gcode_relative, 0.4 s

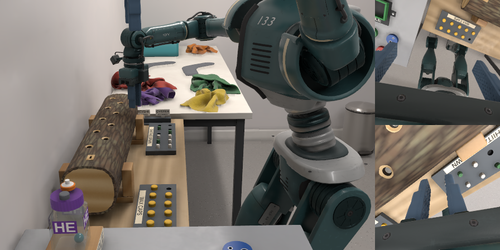R 389 -382 164, 2 0 -100, -56 -83 -1, 23. L 416 152 484, 0 0 -100, 0 -100 0, 110. Base. Camera 465 975 571, -17 -93 -34, -98 18 0

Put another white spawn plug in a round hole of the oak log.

T1 G91 G1 X-55.9 Y-34.7 Z-50.2 A0.0 B0.2 C-1.7 S22.5
